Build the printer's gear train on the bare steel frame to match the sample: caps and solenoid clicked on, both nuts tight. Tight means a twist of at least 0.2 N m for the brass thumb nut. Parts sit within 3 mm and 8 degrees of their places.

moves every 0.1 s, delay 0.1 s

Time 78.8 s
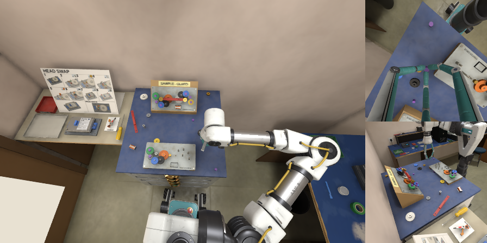C563 R530708320501600500400501495008t500491699i510506699m490505699e614633294

R437491482
R437492481
R437492482
R437492481
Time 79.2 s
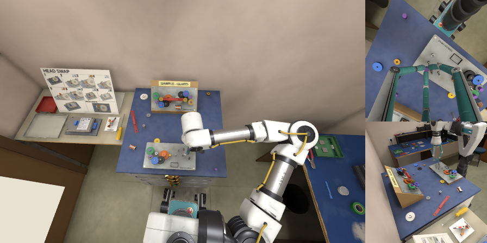C563 R509705314501600500400501495008t500491699i510506699m490505699e596628305

R437492482e444487519
R437491482
R437492482
R438498481
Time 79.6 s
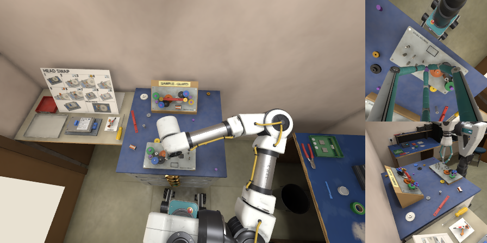C563 R487703308501600500400501495008t500491699i510506699m490505699e574623312

R442505483t500509497m514494495
R456516487
R473522492
R488518496
